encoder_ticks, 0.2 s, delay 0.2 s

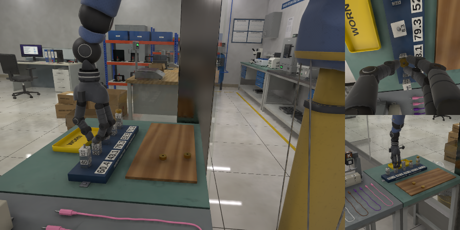R joints -10 110 -99 89 20 20 27, -31 -1005 92, 1 0 -100, 39 92 0, 10, tips 0 -17 176, 15 19 178, -15 13 178. Torso joints 903. Base. Camera 629 -837 373, -94 12 -31, 12 99 3
1937,3297,922,3056,2278,2276,2356,10,0,-17,176,15,19,178,-15,13,178,903,0,0,2048

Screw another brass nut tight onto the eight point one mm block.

2061,3309,865,3065,2193,2282,2864,0,0,8,164,15,0,171,-15,-5,170,903,0,0,2048
